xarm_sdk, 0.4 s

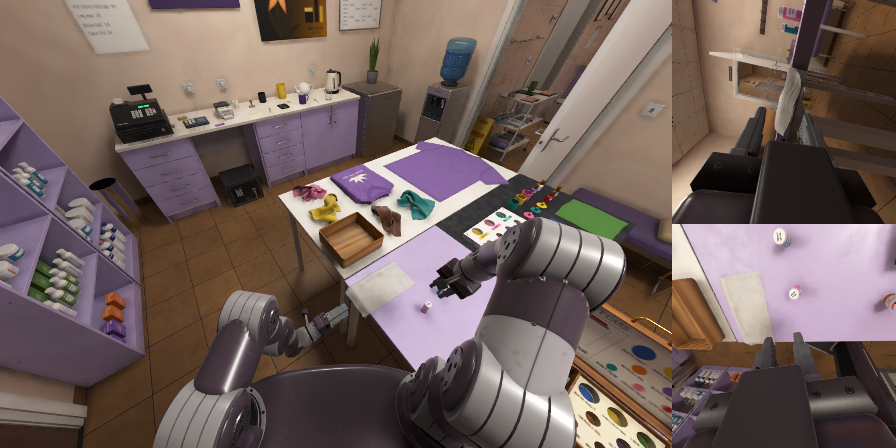R 350 -347 1019, 20 15 -97, -83 -49 -25, 28. L 397 -61 795, 47 -88 7, 2 -6 -100, 50. Base. Camera 23 -6 1654, 70 -4 -71, -6 -100 0
right.set_servo_cartesian([350.2, -347.4, 1019.2, -165.3, 1.4, -59.0])
right.set_gripper_position(253)
left.set_servo_cartesian([396.6, -61.2, 794.7, -86.2, -0.6, -152.0])
left.set_gripper_position(456)
base.move(0.0, 0.0, 0.0)

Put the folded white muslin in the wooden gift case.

right.set_servo_cartesian([350.1, -347.4, 1018.9, -165.3, 1.4, -59.0])
left.set_servo_cartesian([407.7, -79.8, 790.5, -86.2, -0.6, -151.5])
left.set_gripper_position(483)
